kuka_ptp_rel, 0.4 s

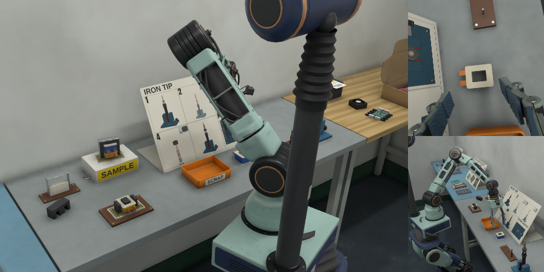R joints -10 41 -66 114 35 41 30, 346 -364 899, -6 -29 -95, -98 21 0, 74. Torso joints 303. Camera -348 885 1675, 49 -73 -48, -82 -57 3

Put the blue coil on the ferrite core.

PTP_REL {A1 3.07, A2 4.58, A3 0.79, A4 -2.59, A5 2.10, A6 1.00, A7 5.26}
